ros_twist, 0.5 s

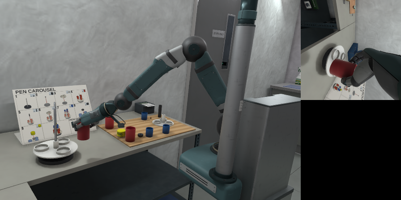R 511 443 165, 76 2 -65, -3 100 0, 50, tips 16 15 124, 21 80 125, 4 81 125. Camera -502 788 564, 80 -55 -24, -55 -83 7

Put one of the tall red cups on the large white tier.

twist: {linear: {x: 0.071, y: 0.231, z: 0.009}, angular: {x: 0.01, y: -0.01, z: 0.14}}
gripper: {position: 0.036}
thumb: {thumb_x: 0.000, thumb_y: 0.000, thumb_z: 0.000}
index: {index_x: 0.000, index_y: 0.000, index_z: 0.000}
middle: {middle_x: 0.000, middle_y: 0.000, middle_z: 0.000}
